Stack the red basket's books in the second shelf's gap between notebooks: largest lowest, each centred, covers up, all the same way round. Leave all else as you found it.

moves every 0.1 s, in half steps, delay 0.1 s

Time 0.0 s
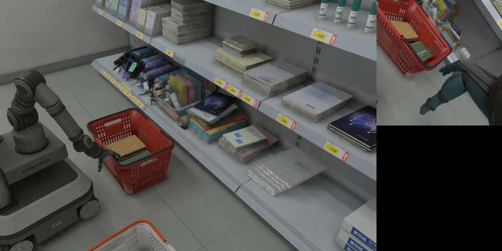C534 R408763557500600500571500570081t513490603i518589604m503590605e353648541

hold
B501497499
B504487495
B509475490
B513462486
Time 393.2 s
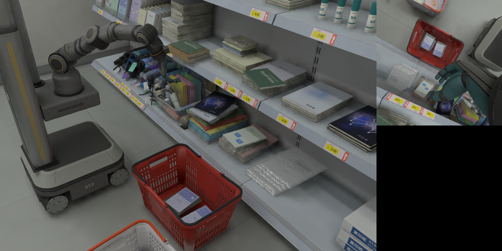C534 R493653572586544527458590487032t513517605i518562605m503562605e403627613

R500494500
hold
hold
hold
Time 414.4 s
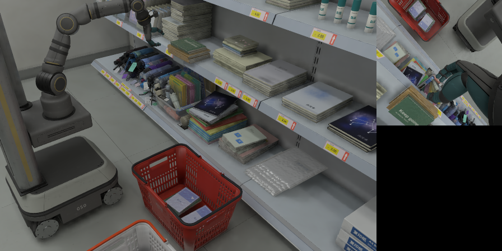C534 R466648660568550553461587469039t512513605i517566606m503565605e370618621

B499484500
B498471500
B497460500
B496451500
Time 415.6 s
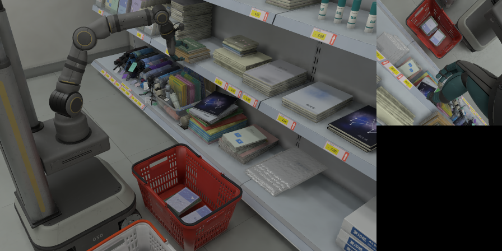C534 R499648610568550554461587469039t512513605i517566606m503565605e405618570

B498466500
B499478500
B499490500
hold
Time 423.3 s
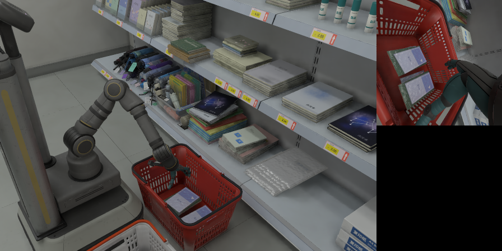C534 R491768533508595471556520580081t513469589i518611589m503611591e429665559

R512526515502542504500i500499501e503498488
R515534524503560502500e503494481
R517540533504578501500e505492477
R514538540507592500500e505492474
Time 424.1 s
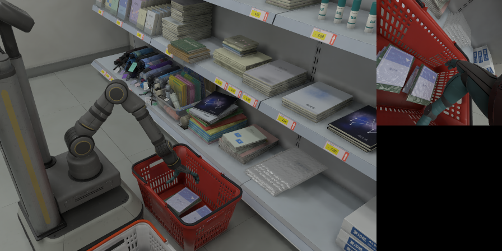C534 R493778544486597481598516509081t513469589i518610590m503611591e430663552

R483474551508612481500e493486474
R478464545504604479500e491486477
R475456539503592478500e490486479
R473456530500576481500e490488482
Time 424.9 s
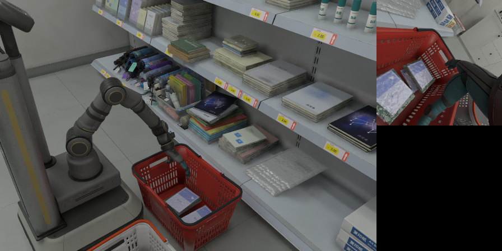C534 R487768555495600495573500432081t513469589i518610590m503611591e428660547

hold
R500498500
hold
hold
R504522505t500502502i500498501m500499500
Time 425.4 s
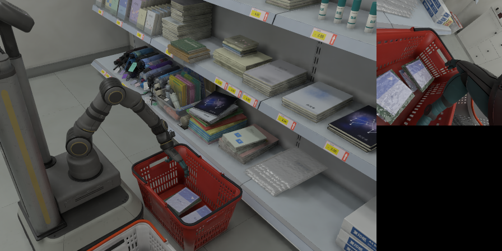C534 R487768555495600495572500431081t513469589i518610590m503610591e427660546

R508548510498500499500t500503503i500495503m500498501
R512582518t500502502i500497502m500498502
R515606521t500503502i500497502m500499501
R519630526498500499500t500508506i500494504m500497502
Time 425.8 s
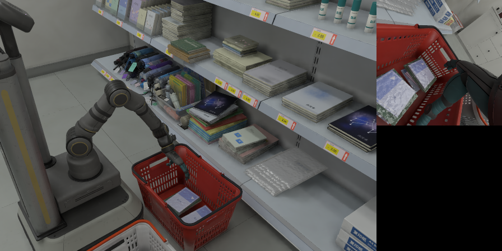C534 R489778557495600494572499431081t513472591i518606593m503609592e434666550

R521644530498500496500t499500500i500500501m500499500e569616552
R521646530498500496500t500504502i500497501m500497501
R518638528498500496500t500496497i500504497m500501500
R516618523i500503498
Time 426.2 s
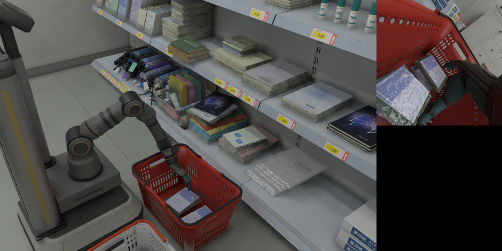C534 R492800562497600493572498430081t513475594i518604594m503607593e444685558

R511594519m500501500
R508560513
hold
hold
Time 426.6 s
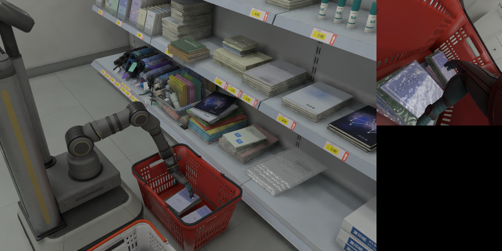C534 R493813565497600493572497430081t513472592i518607592m503608593e447696562

hold
hold
hold
R500520500t500501501i500498501
R500538500t500507504i500494503m500497501
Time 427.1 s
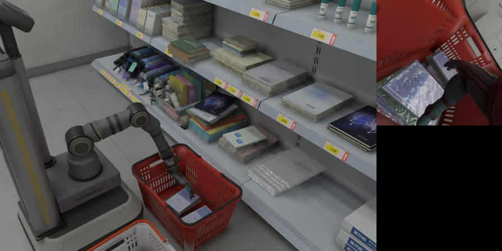C534 R493814565497600493572497430081t513472592i518606593m503608593e447697562

R500554500t500502502i500499501m500499501
R500556500t500507504i500496502m500497501
R499550502t500513507i500491504m500495502
R500540500t500498499i500501500m500499501
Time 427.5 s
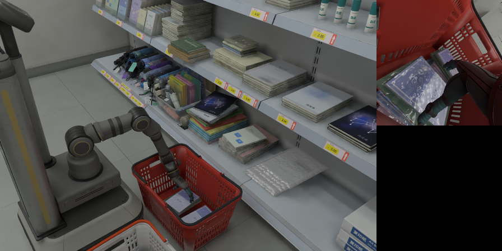C534 R494822565497600493572497430081t513480597i518600596m503604595e447705564

R500532500t500499499i500501500
R500526500t500492495i500506497m500502500e503528499
R500518500e502518497
R500510500i500502499e503512495
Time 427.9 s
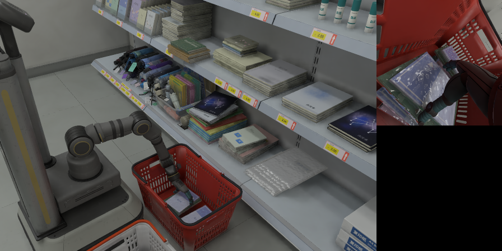C534 R493827565497600493572497430081t512475594i518604594m503605595e448709564

R500504500
Rt500499500i500498502m500498502
Rt500505504i500492505m500492506
Rt500510507i500488508m500488508
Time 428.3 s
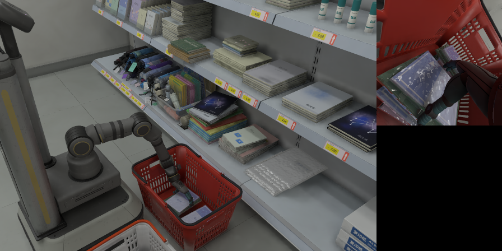C534 R493827565497600493572497430081t512477596i518600598m503600599e448710563

Rt500510506i500488507m500488507
Ri500494504m500488505
R500500500500502500500t501504502i500495502m500498500
Rt501511504i500490503m500496499
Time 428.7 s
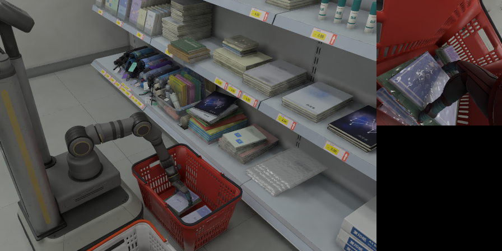C534 R494827565498600492571496430081t513480598i518596601m503595603e448710563

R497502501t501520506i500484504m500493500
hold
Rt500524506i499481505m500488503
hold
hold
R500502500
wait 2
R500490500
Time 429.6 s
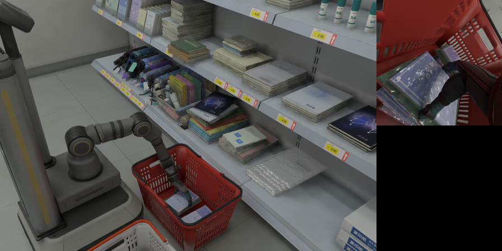C534 R494827565498600492571496430081t513482599i517595601m503595603e448710563

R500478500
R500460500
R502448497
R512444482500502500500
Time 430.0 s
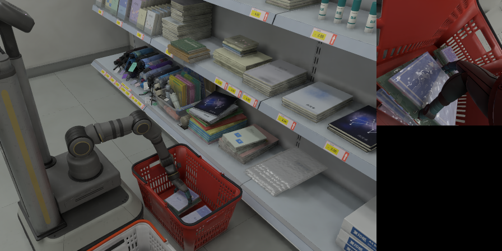C534 R493822565498600493571497430081t513482599i517595601m503595603e448705563

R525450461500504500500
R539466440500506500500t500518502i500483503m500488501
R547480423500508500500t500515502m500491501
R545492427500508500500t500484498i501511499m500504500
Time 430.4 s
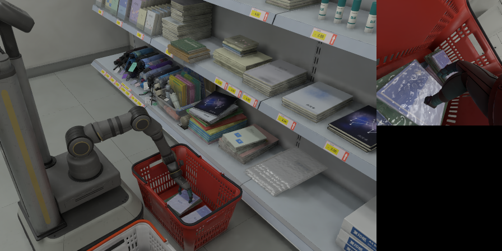C534 R498816557497600493569497428051t513510605i517570607m503578605e449700559

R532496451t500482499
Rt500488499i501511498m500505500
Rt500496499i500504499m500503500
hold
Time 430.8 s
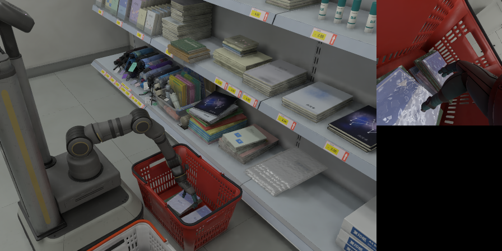C534 R502815551497600493568497426077t513495605i518584606m503584605e450700556

Ri500502500
R497500505t500496499i500503499m500503500
R489500517500498500500t500491496i500508496m500509497
R478500531500494500500t500487494i500514493m500514494
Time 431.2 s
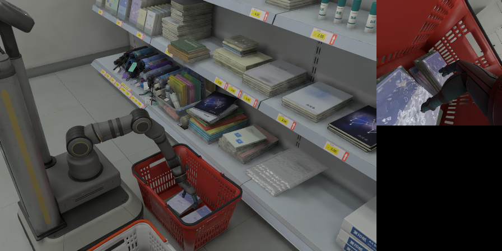C534 R502815552497600493568497427081t513488602i518588604m503591604e450700556

R469498544500490500500t500485491i500518489m500516490
R463498553500490500500t498486491i500516490m500513491
R463498553500490500500t500491493i500511491m500508494
R468500546500492500500i500505495
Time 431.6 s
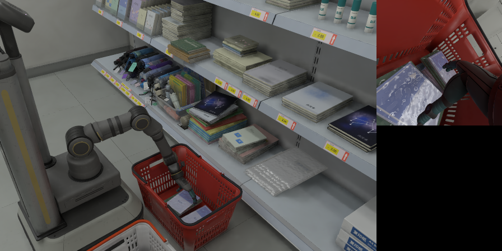C534 R497815559498600493571497430081t512473593i518606594m503606595e448699561

R479500529
hold
hold
hold
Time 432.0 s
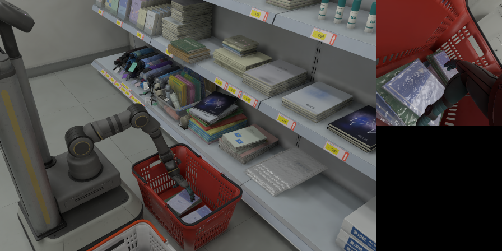C534 R494815563498600493573496432081t513472592i518607592m503607594e447698563

hold
R500516500t500501501m500499501
R500532500t500502501m500499500
R500544500t500507505i500496503m500497501
R502542501t500501501i500500501m501500500
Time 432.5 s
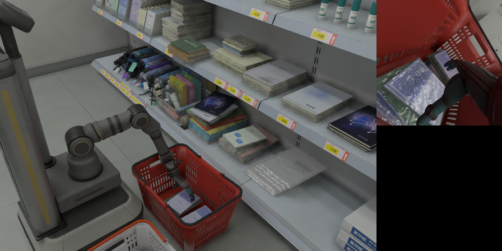C534 R494818563498600493573497432081t513473593i518607592m503606594e447702564

R500538500t500506503i500496502m500497501
R500532500t500498499i500499501m500500501
R501528498t500502501i500496502m500499500
R501524498t500508504i500493504m500497501
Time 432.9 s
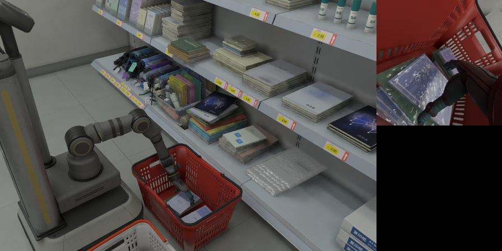C534 R494824563498600493573497432081t513476595i518604594m503605595e447707564

R500516500t500498498i500501499m500501500
Ri500503498
Rt500493497m500502500
Rt500498499i500499501m500498502
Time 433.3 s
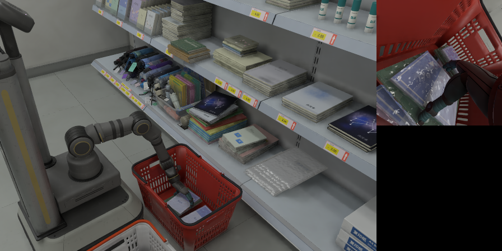C534 R494827563498600493573496432081t513475594i518604594m503605595e447709565

R500500500t500505504i500493506m500492506
Rt500510506i500490507m500488508
Rt500509506i500488508m500487508
Rt500506504i500495504m500487505
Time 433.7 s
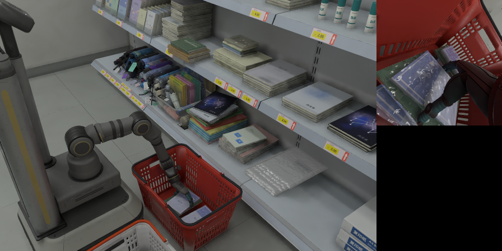C534 R494827563498600493573496432081t513479598i518598600m503597602e447709565

Rt500504502i500494502m500498499
Rt500511504i500489503m500496499
Rt501520506i500484504m500493500
hold
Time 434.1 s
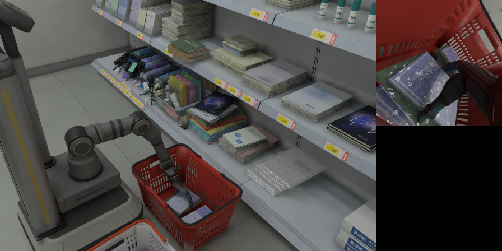C534 R494827563498600493573496432081t513481599i518595601m503595602e447709565

Rt501524506i500481506m500488503
hold
hold
Rt500523506
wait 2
R500494500e503492492
R500484500e503484492
R500474500e502472489
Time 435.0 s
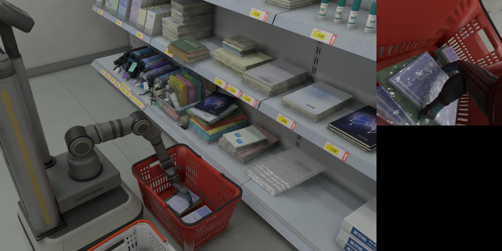C534 R494826563498600493573496432081t513481599i518594602m503594603e447708564

R501466498
R500472500
R500482500
hold
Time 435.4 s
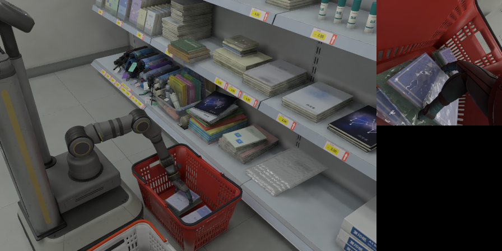C534 R494822563498600493573496432081t513481599i518594602m503594603e447704563

hold
hold
R500486500
R501476498
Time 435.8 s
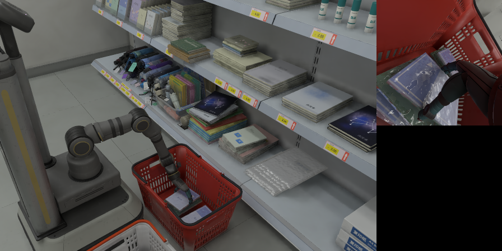C534 R494821563498600493573497432081t513481599i518594602m503594603e447704563

R507466490
R515464477500502500500
R529470455501506498500
R542482432501510496500
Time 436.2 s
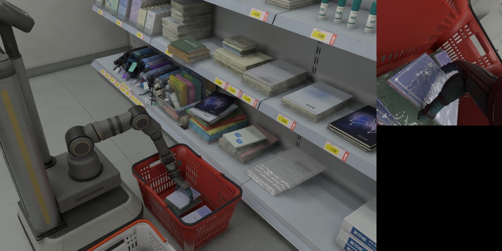C534 R497816559498600493572496431081t513481599i518594602m503594603e448699561

R552490417502512494500
R556494410502512494500
R557496408502512494500
R557496408502512494500e519516448
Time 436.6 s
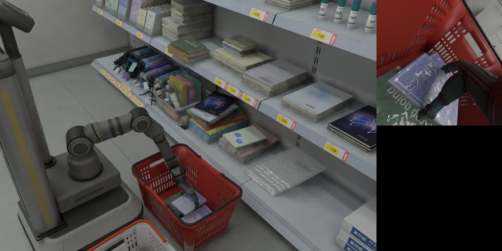C534 R505815547501600494568495426081t513481599i518594602m503594603e450700555

R556498410502510494500
R553500415502510494500t499524506i499482505m501489502
R541512433
R529526455501506498500
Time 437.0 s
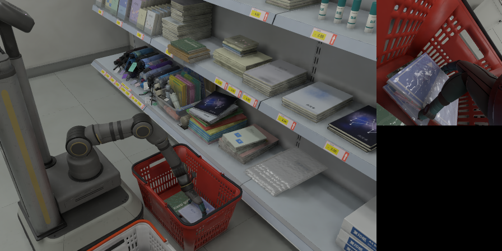C534 R514816532503600495563494423081t513481599i518594602m504594603e453703548

R515532477
R507530490
R502520497
hold
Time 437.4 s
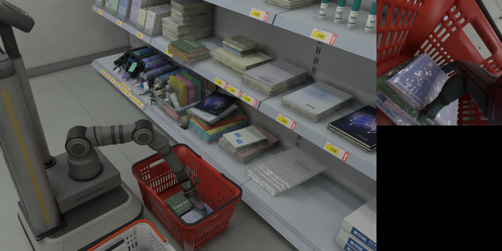C534 R515820530503600495562494422081t513481599i518594602m504594603e453709546

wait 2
Rt501525506i499483505
hold
Rt501520506i499487504m500492502
Rt500506502i500495502m500497501
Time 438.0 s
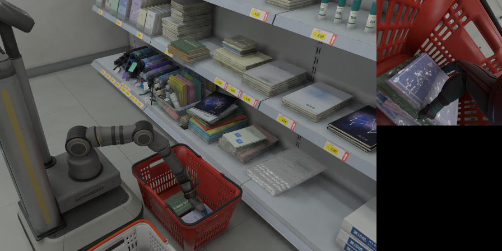C534 R515821530503600495562494422081t513482599i518595602m504595603e453709546

Rt499499500i500500499m500500499
Rt499498499i500501499m500501499
Rt498498498i500501499m500501498
Rt500498498i500502499m500502498
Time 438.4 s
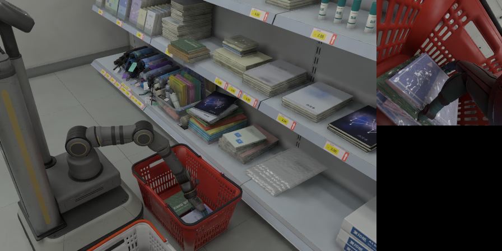C534 R515821530503600495562494422081t512479598i518597600m504597602e453709546

Rt501495496i500506496m500507495
Rt500492493i500510492m500510492
Rt500495496i500508494m500508494
hold
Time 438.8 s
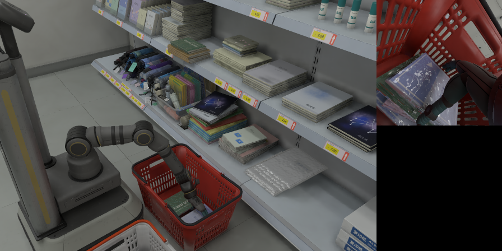C534 R515821530503600495562494422081t513472592i518606593m504607594e453709546

R500498500i500501499
R500484500
R500468500
R500450500
R500438500
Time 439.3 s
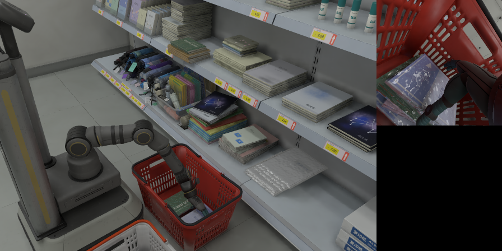C534 R515817530503600495562494422081t513473593i518606593m504607594e453706546

R500438500
R500444500
R500462500
R500478500500500500500
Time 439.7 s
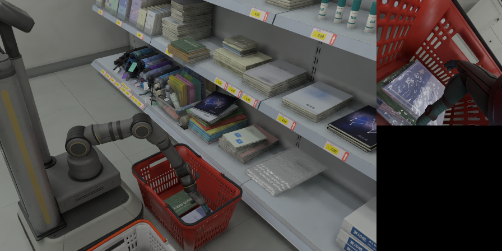C534 R515808530503600495562494422081t513473593i518606593m504607594e452698546

hold
hold
hold
R499478502t500497497i500503498m500503498
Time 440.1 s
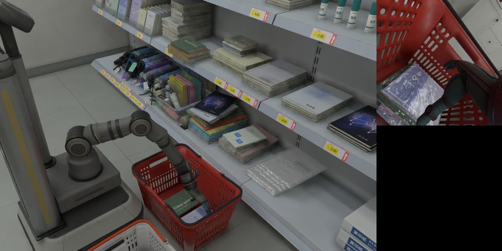C534 R515807530503600495562494422081t513472593i518606593m504607594e452697546

R499456502i500504497m500504497e492464490
R498426503t500497497e483438486
R496404502
R497382505
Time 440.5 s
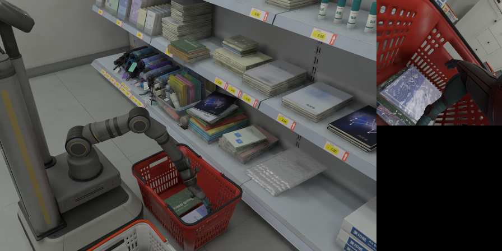C534 R515796531504600495562494422081t513469589i518610590m504611591e450689544

R497370505
R496370507
R495378504
R495396504
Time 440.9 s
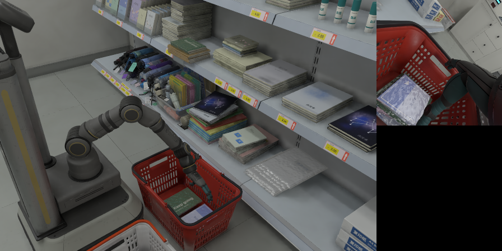C534 R514775532504600495562494422081t513469589i518610590m504611591e442674542

R495416504
R496444502
hold
hold
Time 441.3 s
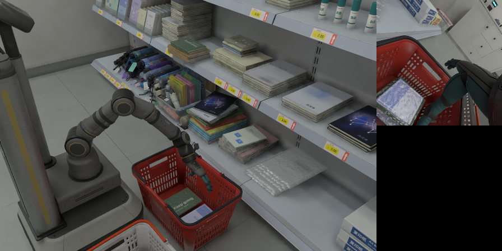C534 R514767532504600495562494422081t513469589i518610590m504611591e438668541

hold
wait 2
R502502501499496502500
R503508499498484503500
R503516499495464508500e500500507
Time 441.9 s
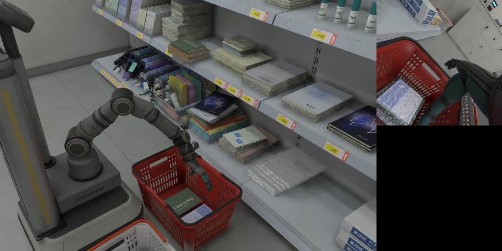C534 R514767532503600495563494423081t513469589i518610590m504611591e438668541

R500524500491442513500e496500517
R496530502485420519500e493498529
R489532502482402524500e492498535
R476530501480388527500e488496540
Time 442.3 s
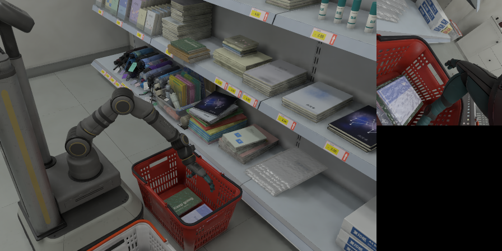C534 R513771532497599488588497453081t513469589i518610590m504611591e437668544

R461524501479378529500e483494544
R448512500480372527500e479492546
R437500502483372527500e478492545
R428488504486376525500e476490541
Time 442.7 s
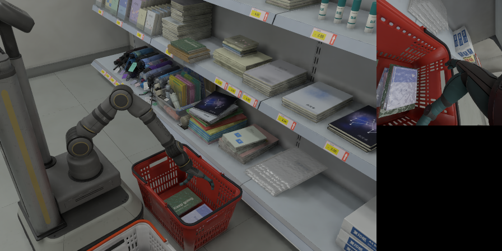C534 R507774531495596473598510518081t513469589i518610590m504611591e434667551

R423480505491386521500e475492539
R425474506496400517500e475492534
R432470506500416512500e479494529
R445472507503436507500e483494522
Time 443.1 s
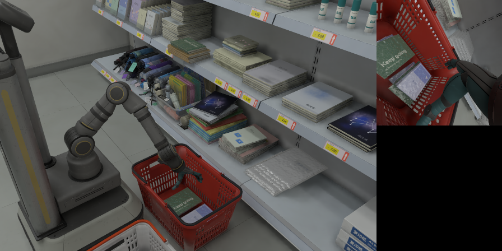C534 R497771532503595468574519564081t513469589i518610590m504611591e430665557

R461480505502456504500e487496516
hold
hold
R497498501
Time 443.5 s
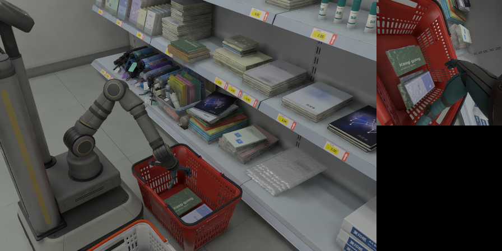C534 R491768533508595471556520581081t513469589i518610590m504611591e428665559

hold
hold
R505520508503504499500
R512542515504508498500
